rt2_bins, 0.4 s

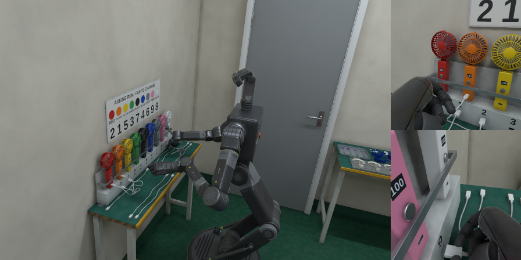R 598 -327 29, 59 -1 -81, -9 -99 -5, 4, tips 15 33 106, 18 60 109, 7 45 63, -10 43 56, -22 42 51. L 438 247 162, 67 -33 -66, -67 -66 -34, 12, tips 17 -28 106, 17 -66 108, 6 -44 74, -10 -40 66, -21 -39 60. Base. Camera -194 1559 1023, 27 -88 -38, -95 -32 7

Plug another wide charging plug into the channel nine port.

0 132 128 129 127 128 121 255 128 128 128 128 128 128 128 128 128 128 128 128 128 128 128 128 128 128 128 128 128 222 128 128 128 128 128 128 128 128 128 128 128 128 128 128 128 128 128 128
